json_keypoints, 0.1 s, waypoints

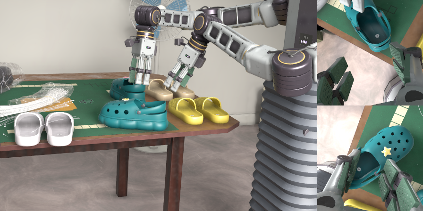R 608 -325 180, 15 14 -98, 11 -99 -12, 46. L 511 -207 191, 31 -30 -90, -70 -71 -1, 77. Camera 1184 1324 585, -36 -89 -28, -93 36 6
{"right": {"points": [590.5, -341.4, 297.6, 604.6, -292.3, 184.1, 611.8, -357.4, 176.1]}, "left": {"points": [474.5, -171.7, 299.7, 477.1, -241.6, 190.8, 545.5, -172.7, 191.5]}}

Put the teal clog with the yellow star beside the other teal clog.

{"right": {"points": [574.2, -338.1, 298.5, 585.8, -284.8, 186.7, 603.6, -347.8, 177.9]}, "left": {"points": [455.2, -132.6, 317.1, 443.6, -209.2, 205.2, 533.7, -117.8, 207.0]}}
